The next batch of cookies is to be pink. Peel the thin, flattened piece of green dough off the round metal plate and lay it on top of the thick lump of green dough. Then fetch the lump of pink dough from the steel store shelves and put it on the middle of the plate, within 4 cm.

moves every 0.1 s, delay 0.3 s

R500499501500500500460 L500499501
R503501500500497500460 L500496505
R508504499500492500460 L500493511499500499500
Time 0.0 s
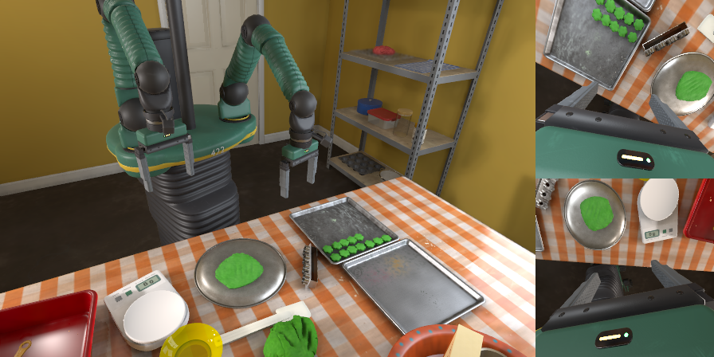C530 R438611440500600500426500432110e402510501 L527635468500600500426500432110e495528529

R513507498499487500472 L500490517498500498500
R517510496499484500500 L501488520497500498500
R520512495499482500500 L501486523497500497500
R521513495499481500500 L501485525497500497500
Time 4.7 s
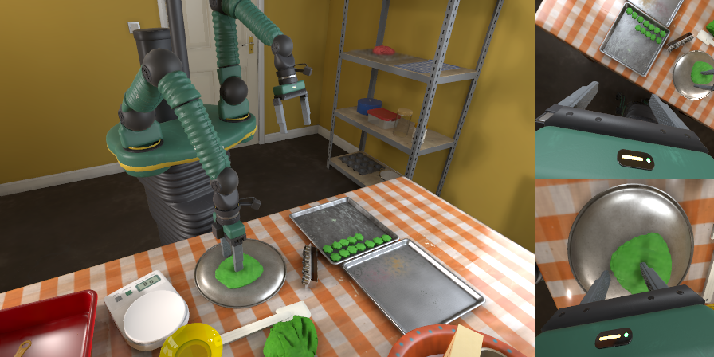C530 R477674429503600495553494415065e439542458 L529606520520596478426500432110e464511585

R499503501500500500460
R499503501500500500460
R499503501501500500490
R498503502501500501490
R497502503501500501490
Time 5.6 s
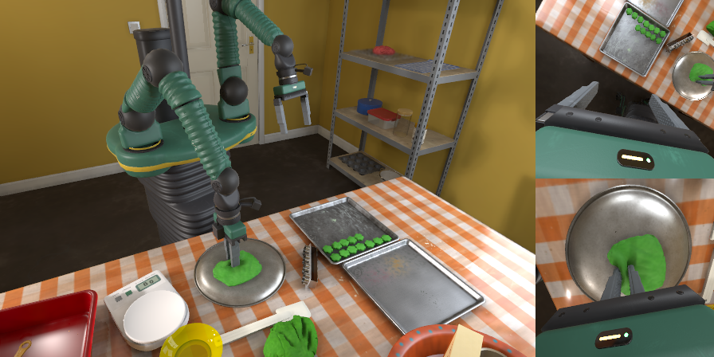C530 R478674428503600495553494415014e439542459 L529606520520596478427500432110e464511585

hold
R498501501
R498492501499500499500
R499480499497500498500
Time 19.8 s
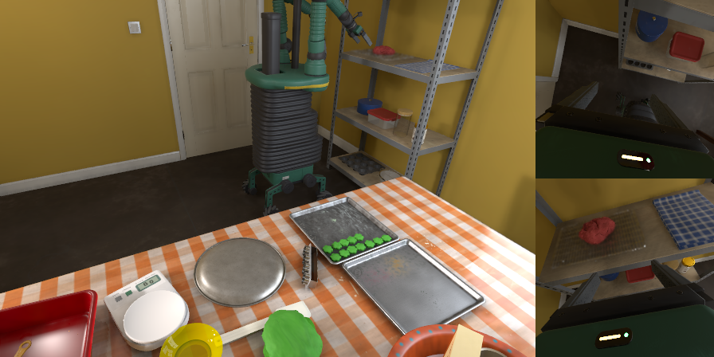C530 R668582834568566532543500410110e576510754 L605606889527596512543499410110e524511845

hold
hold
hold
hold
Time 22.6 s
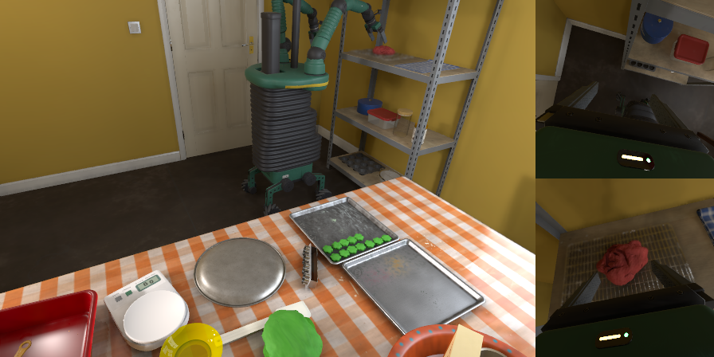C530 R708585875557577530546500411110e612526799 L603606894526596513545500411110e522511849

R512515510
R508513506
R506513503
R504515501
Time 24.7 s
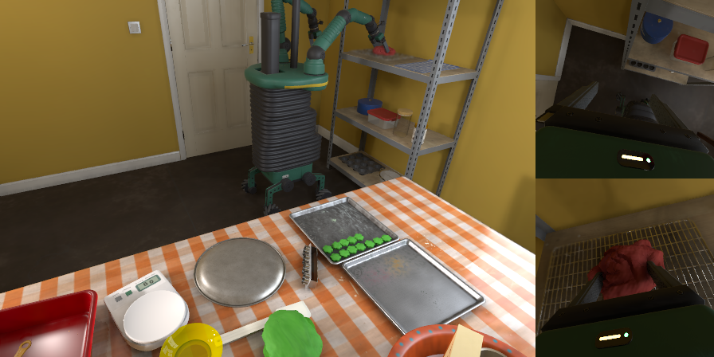C530 R719602884558575530546500411092e624542810 L602606894526596513545500411110e522511849

R500511499499500502490
R500511499499500502490
R500511499499500502490
R500510499499500502490
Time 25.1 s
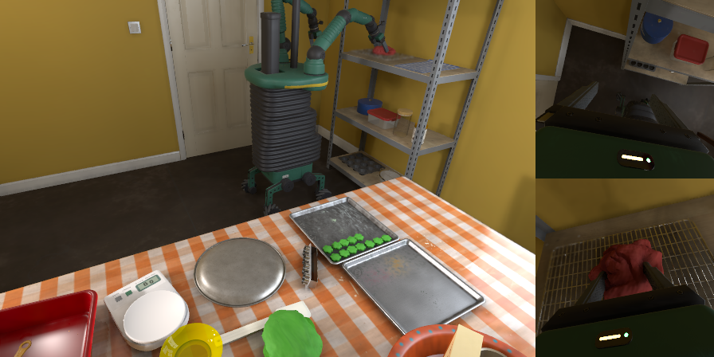C530 R719602884558575530546500411071e624542810 L602606894526596513545500411110e522511849

R500510499499500502490
R500511499499500502490
R500511499499500502490
R500511499499500502490
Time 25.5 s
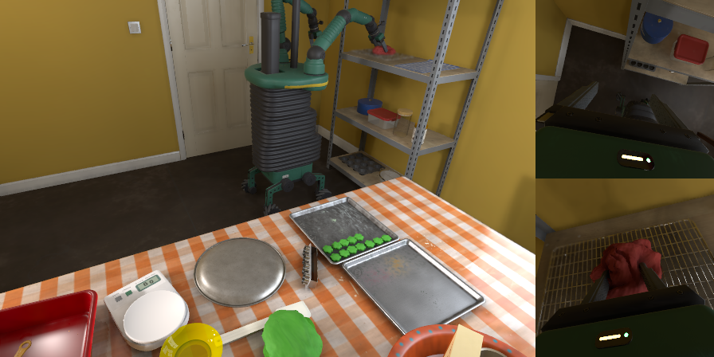C530 R719602884559575531546500411058e623542810 L602606894526596513545500411110e522511849

R500511499499500502490
R500511499498500502490
R500511499498500502490
R500511499499500502490
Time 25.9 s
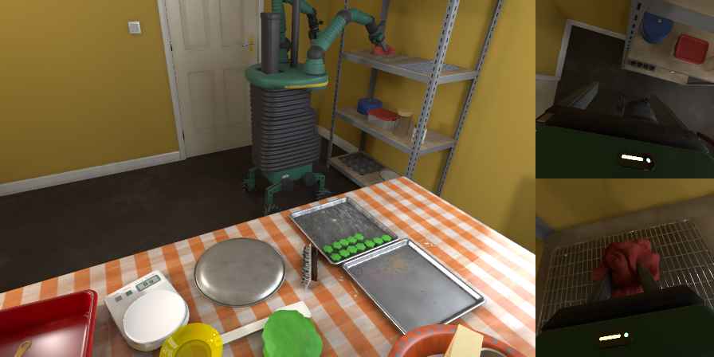C530 R719602884559575531546500411046e623541810 L602606894526596513545500411110e522511849

R500511499499500502490
R500511498499500503490
R500511498499500503490
R500511499499500502490
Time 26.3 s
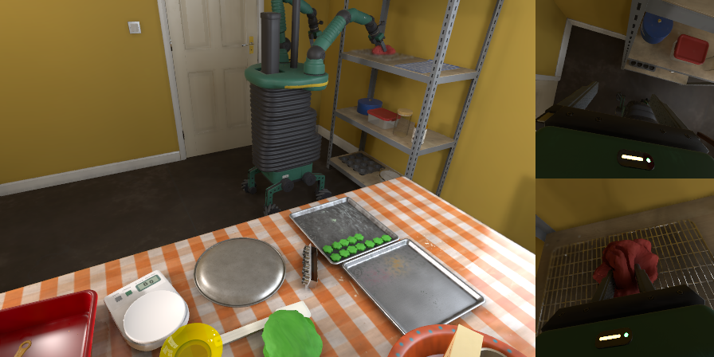C530 R719602884559575531546500411039e623542810 L602606894526596513545500411110e522511849

R500511499498500502490
R499505498498500502490
R498495498499500502490
R497484497500500501490
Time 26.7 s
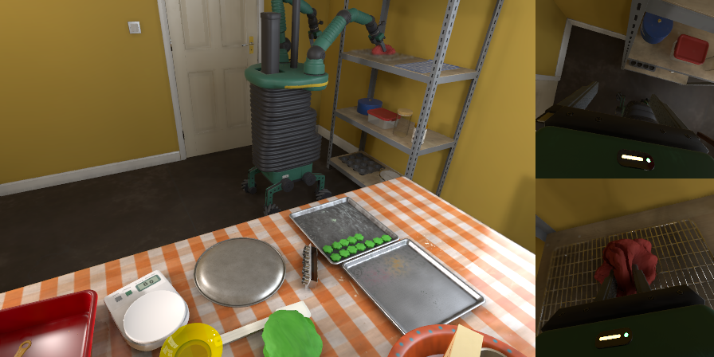C530 R719602884558575531547500412029e624542810 L602606894526596513545500411110e522511849

R496474497500500500490
R492465495501501498490
R486461492502501496490
R480462488503501495490
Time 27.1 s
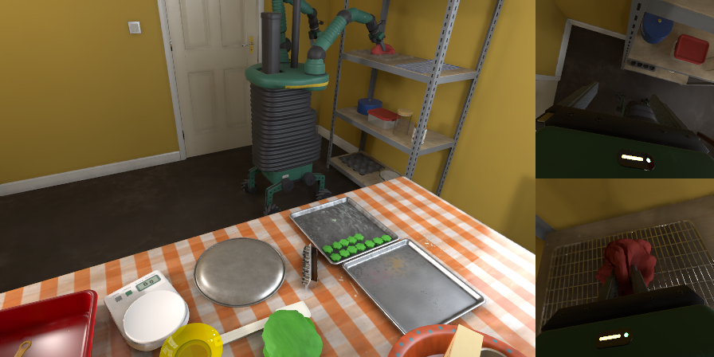C530 R719600884557577530547500412024e623541809 L603606894526596513545500411110e522511849

R474464485504501493490
R471469480504501493491
R468475476503501494491
R466482470502501496491
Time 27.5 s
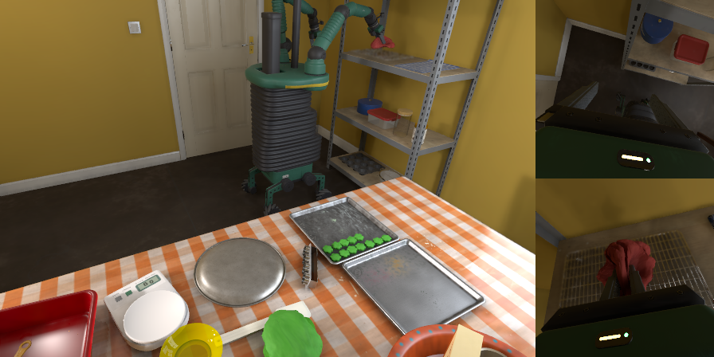C530 R713585881561573531545500411018e613529803 L603606894526596513545500411110e522511849

R464488466501500498492
R464492464500500499492
R464495464499500500492
R464496463
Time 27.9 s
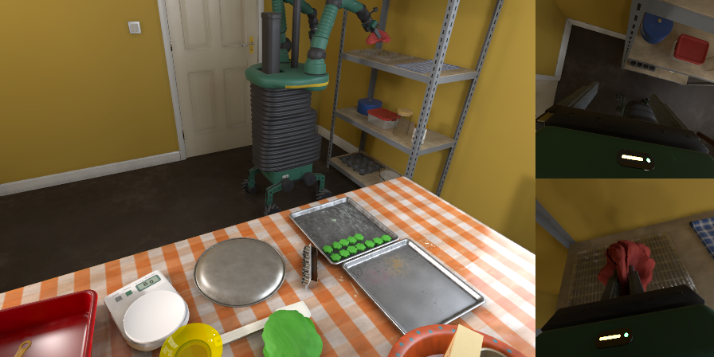C530 R700577871567566534545500411015e598516791 L603606894526596513545500411110e522511849

R464497463
R464497463
R465497464
R470496469
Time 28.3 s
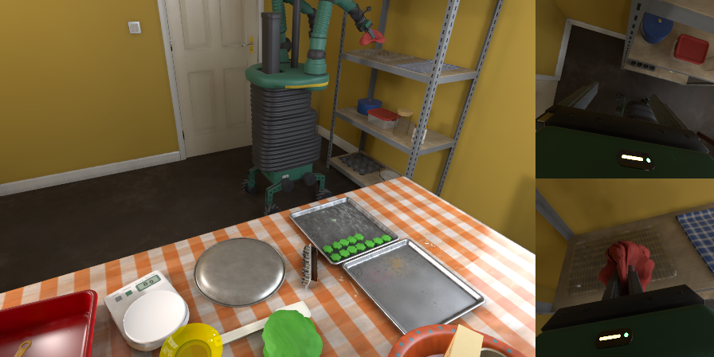C530 R686576856567566534545500411014e587511775 L603606894526596513545500411110e522511849

R477496477
R485497486
hold
hold
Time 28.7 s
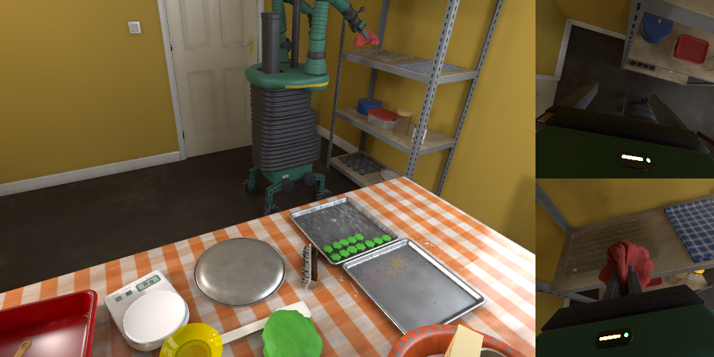C530 R672575843567566534545500411013e579510760 L603606894526596513545500411110e522511849

R499497500
hold
hold
R498496498501500499500
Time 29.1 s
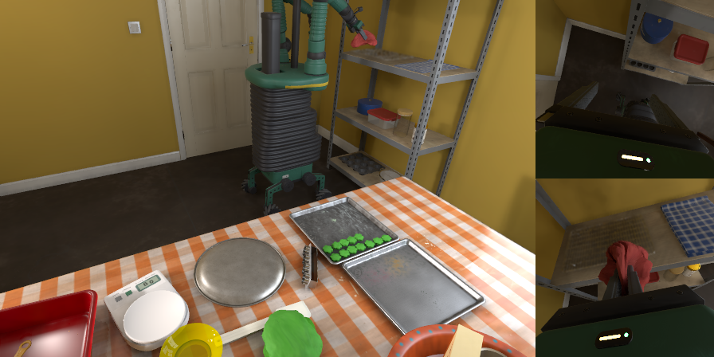C530 R670576841567567533545500411013e578510758 L603606894526596513545500411110e522511849

B499498498
R499497499 B497493494
B494486487
B490478479
